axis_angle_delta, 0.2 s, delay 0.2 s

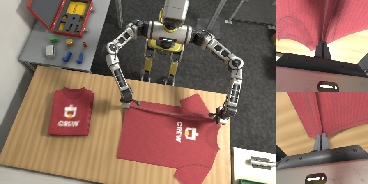R 551 -203 843, 4 0 -100, 100 2 4, 4. L 543 428 843, 3 0 -100, -100 -1 -3, 4. Base. Camera 926 -69 2104, -36 -6 -93, -18 98 1

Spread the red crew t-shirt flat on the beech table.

right position: -0.5 -0.1 4.5; rotation: -0.11 -0.99 -0.02 1.7; gripper: 0.2
left position: -0.5 0.0 4.5; rotation: 0.04 -1.00 0.00 1.5; gripper: 0.2
base: 0.0 0.0 0.0
